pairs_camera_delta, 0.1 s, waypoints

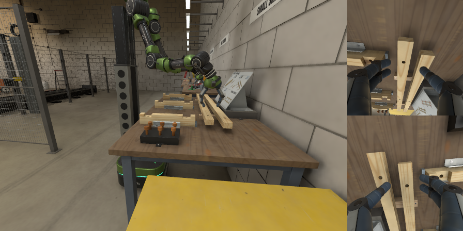R 203 -62 790, -1 96 29, -100 -4 9, 60, tips 0 -39 146, 12 38 146, -12 38 146. L 298 -331 1686, -5 100 -5, 100 4 -9, 60, tips 0 40 146, 12 -38 146, -12 -38 146. Base. Camera 306, 1 -96 -29

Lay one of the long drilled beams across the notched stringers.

R: position x=+0 y=+15 z=+5 rotation rx=-0.2 ry=-0.3 rz=-0.1 grip=+1 thumb thumb_x=+0 thumb_y=+0 thumb_z=+0 index index_x=+0 index_y=+1 index_z=+0 middle middle_x=+0 middle_y=+1 middle_z=+0 | L: position x=+0 y=+15 z=+4 rotation rx=+0.3 ry=+0.5 rz=+0.0 grip=-1 index index_x=+0 index_y=-1 index_z=+0 middle middle_x=+0 middle_y=-1 middle_z=+0 | base forward=+0 left=+0 turn_left=+0.0
